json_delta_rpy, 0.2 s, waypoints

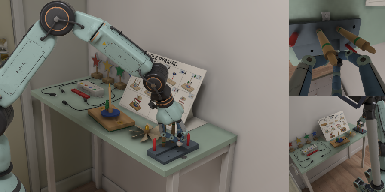R 487 -325 69, 36 -12 -93, 77 -52 37, 11, tips 0 -12 146, 12 6 147, -14 7 146. Base. Camera -440 -1146 724, 63 68 -38, 74 -67 2

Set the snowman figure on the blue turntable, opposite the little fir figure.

{"arm": {"position": {"x": -0.9, "y": 8.4, "z": 43.3}, "rotation": {"roll": 0.3, "pitch": 0.3, "yaw": 6.2}, "grip": 0.00, "thumb": {"thumb_x": 0.0, "thumb_y": 5.7, "thumb_z": -2.3}, "index": {"index_x": -8.1, "index_y": -3.9, "index_z": -4.1}, "middle": {"middle_x": 8.8, "middle_y": -4.3, "middle_z": -4.3}}, "base": {"forward": 0.0, "left": 0.2, "turn_left": 0.0}}
